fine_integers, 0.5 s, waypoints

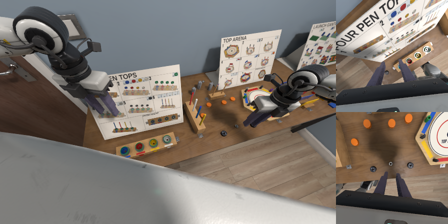R 467 -306 93, -1 0 -100, 24 -97 0, 30. L 323 287 210, 0 -1 -100, 3 -100 1, 50. Base. Head 13 56. Camera 139 16 559, 54 12 -83, 22 -98 0
46699,-30610,9311,-31169,-3853,164,3031,32346,28694,21000,31323,408,-4,4964,0,0,0,2185,9797

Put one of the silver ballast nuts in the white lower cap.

49060,-28835,3139,-31074,-4642,-15,3031,33641,37623,28146,31328,2023,22,4964,-2,4,2,2183,9798
